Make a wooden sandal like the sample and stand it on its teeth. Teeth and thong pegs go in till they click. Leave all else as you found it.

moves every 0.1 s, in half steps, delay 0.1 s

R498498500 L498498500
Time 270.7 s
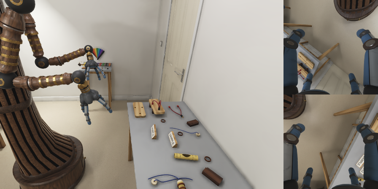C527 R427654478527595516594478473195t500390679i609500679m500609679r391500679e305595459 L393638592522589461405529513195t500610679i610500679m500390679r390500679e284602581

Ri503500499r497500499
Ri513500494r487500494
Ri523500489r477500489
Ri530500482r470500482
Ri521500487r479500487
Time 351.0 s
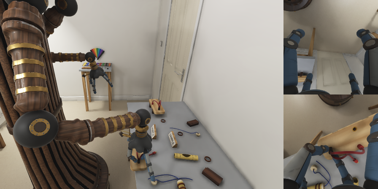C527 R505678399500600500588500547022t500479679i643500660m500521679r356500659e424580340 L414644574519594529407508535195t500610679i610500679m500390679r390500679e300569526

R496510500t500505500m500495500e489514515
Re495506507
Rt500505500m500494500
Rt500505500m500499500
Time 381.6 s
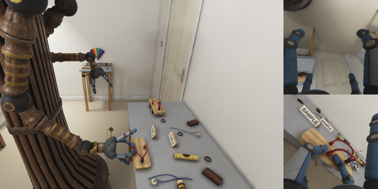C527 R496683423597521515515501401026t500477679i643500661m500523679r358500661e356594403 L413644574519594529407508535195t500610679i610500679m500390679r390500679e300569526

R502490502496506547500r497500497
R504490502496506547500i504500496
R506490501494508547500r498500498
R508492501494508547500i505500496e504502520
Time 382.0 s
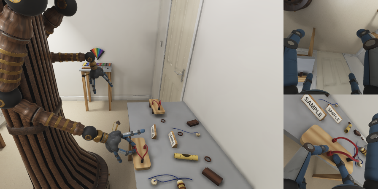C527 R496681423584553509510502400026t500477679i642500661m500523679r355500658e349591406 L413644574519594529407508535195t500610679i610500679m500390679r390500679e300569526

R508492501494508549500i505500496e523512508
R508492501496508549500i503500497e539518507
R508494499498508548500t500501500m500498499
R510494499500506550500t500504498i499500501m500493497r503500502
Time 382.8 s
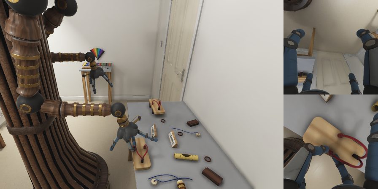C527 R497680423523597501496502400015t500482677i642500661m500517677r356500659e379601408 L413644574519594529407508535195t500610679i610500679m500390679r390500679e300569526

R510496499500506544500i504500496
R506498497501504530500i503500497
R502500498499502514500
Rt500499500
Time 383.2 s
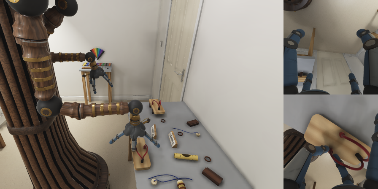C527 R498679423501600500493500400021t500480679i646500658m500520679r354500657e395603407 L414644574519594529407508535195t500610679i610500679m500390679r390500679e300569526

R498500500
hold
hold
R500500500502500502500
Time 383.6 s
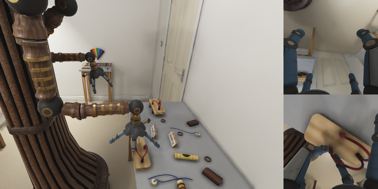C527 R498679423501600499493500400022t500479679i646500658m500521679r354500657e395603407 L413644574519594529407508535195t500610679i610500679m500390679r390500679e300569526

R500500502t500503500m500498500
Rt500505500m500496500
Rt500505500m500495500
Rt500505500m500495500
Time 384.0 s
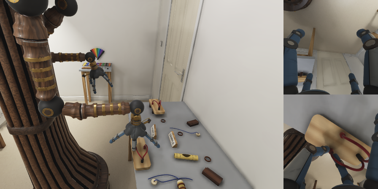C527 R498679424500600500493500400014t500484679i646500658m500518679r354500657e396603407 L413644574519594529407508535195t500610679i610500679m500390679r390500679e300569526

Rt500505500m500495500
Rt500505500m500500499
Rt500505497m500493496r501500501
Rt500507496i496500503m500489495r504500504
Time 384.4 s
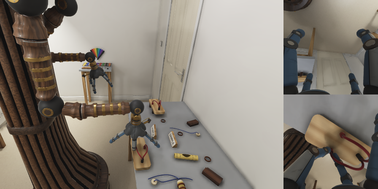C527 R498679424500600500493500400009t500488679i646500658m500516679r354500657e396603407 L413644574519594529407508535195t500610679i610500679m500390679r390500679e300569526

Ri494500505r506500505
R498504498i494500505r507500505
R498510500i495500504r504500503
R498516500i496500503r503500502
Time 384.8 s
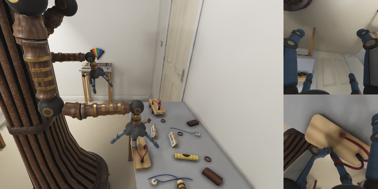C527 R498679424500600500493500400005t500489678i639500663m500513678r361500663e396603407 L413644574519594529407508535195t500610679i610500679m500390679r390500679e300569526

R498524500
R498528500
R498530500
R498524500
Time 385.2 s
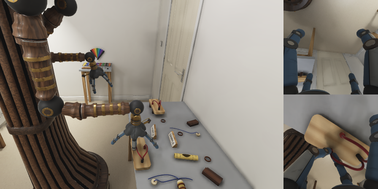C527 R498679424501600500493500400004t500489678i637500665m500513678r363500664e396603406 L413644574519594529407508535195t500610679i610500679m500390679r390500679e300569526

R498516500t500504498m500493497r501500501
R498508500t500501499i502500499m500496498r498500499
R498500500t500495500i506500495m500502500r494500496
R498498500t500492501i508500493m500506501r492500493
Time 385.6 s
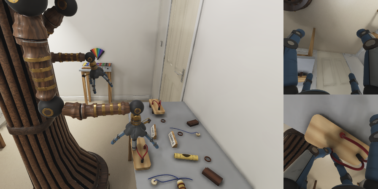C527 R498679424500600500493500400006t500488678i639500663m500514678r360500663e396603407 L413644574519594529407508535195t500610679i610500679m500390679r390500679e300569526

R498500500t500492501i507500494m500506501r494500495
R498504500m500506501
R498508498m500503500
R500510498m500501500
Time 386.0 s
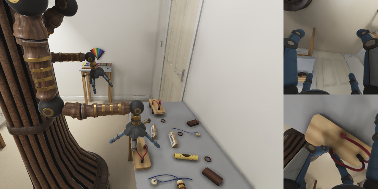C527 R498680424500600500493500400021t500480679i646500657m500520679r354500657e396603407 L413644574519594529407508535195t500610679i610500679m500390679r390500679e300569526

R500510498
Rm500499500
hold
Rt500503500m500498500
R498500500t500505500m500496500
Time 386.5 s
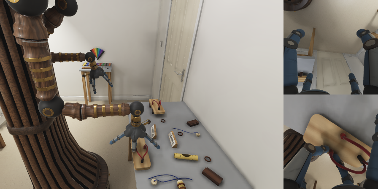C527 R498681424500600500493500400020t500480679i646500657m500520679r354500658e396603407 L413644574519594529407508535195t500610679i610500679m500390679r390500679e300569526

Rt500505500m500495500
Rt500505500m501500500
Rt500503500m500501500
Rt500507496i497500503m500489494r501500501
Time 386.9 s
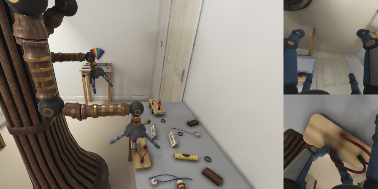C527 R498681424500600500493500400013t500485679i646500657m500518679r354500658e396603407 L413644574519594529407508535195t500610679i610500679m500390679r390500679e300569526

Rt500513492i493500506m500478488r505500504
Rt500517489i493500506m500472483r509500508
Ri492500506
R500496498i492500506r508500506
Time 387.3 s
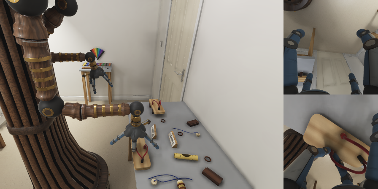C527 R498682424500600500493500400009t500487678i640500663m500516678r360500663e396603407 L413644574519594529407508535195t500610679i610500679m500390679r390500679e300569526

R500494498i492500506r508500506
R498492498i492500505r508500506
R498494500i492500505r507500505
Ri492500505r503500502
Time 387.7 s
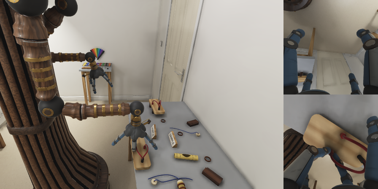C527 R498680424500600500493500400009t500487678i630500670m500516678r369500670e396603407 L413644574519594529407508535195t500610679i610500679m500390679r390500679e300569526

Ri492500505
R500498498i492500504
hold
hold
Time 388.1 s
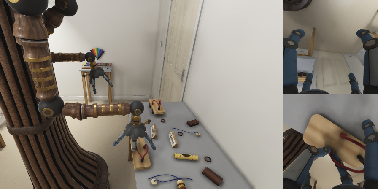C527 R498680424500600500493500400009t500487678i620500675m500516678r373500673e396603406 L413644574519594529407508535195t500610679i610500679m500390679r390500679e300569526

Ri497500501
R498498498
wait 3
R494498499
R488498499500502500500t500515490m500476485
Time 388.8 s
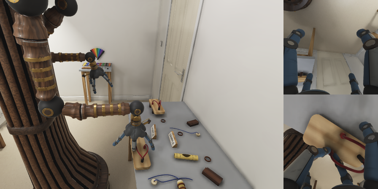C527 R498680424500600500493500400009t500487678i616500677m500516678r374500673e395603407 L413644574519594529407508535195t500610679i610500679m500390679r390500679e300569526

R482500498
R476500496500504500500t500514491m500477486
R478500496
R482502498500502500500
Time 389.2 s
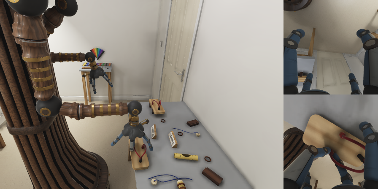C527 R494680423500600500491500400009t500487678i616500677m501516678r374500673e391603407 L413644574519594529407508535195t500610679i610500679m500390679r390500679e300569526

R488504499
R494504499t500511494m499483491
Rt500504498m500494497r499500500
Rt500499500m500501500
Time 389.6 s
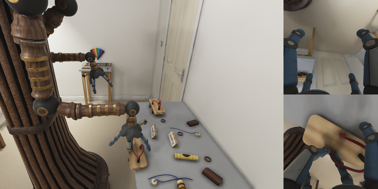C527 R492681423500600500490500400010t500486678i616500677m501516679r374500673e390602407 L413644574519594529407508535195t500610679i610500679m500390679r390500679e300569526

hold
Rt500499499m500502499r500500501
Rt500498499m500502499
Rt500493500i505500497m500506500r497500498
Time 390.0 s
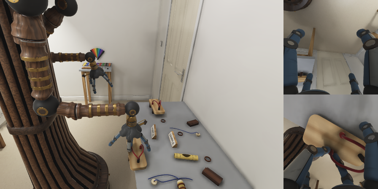C527 R492681423500600500490500400015t500484678i616500677m501518678r373500672e390602407 L413644574519594529407508535195t500610679i610500679m500390679r390500679e300569526

Rt500491500i516500491m500508500r492500495
Ri517500490m499506501r485500489
Ri520500487r489500492
Rt500499501i515500490r491500493
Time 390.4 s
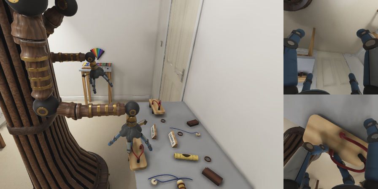C527 R492681423500600500490500400030t500475678i631500668m500525679r364500666e390602407 L413644574519594529407508535195t500610679i610500679m500390679r390500679e300569526

Ri511500492r492500493
Re499500490
hold
Ri503500498r496500496e501500486
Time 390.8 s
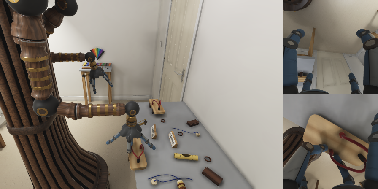C527 R492681423500600500490500400032t500475679i644500660m500526679r357500661e390602406 L413644574519594529407508535195t500610679i610500679m500390679r390500679e300569526

hold
Ri502500498r496500496e501500486
Rr495500496
R498500500e501500486
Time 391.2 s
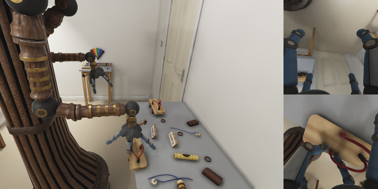C527 R492681423500600500490500400031t500475679i646500657m500526679r357500661e390602403 L413644574519594529407508535195t500610679i610500679m500390679r390500679e300569526

Rr497500497e501500484
hold
Re501500488
hold
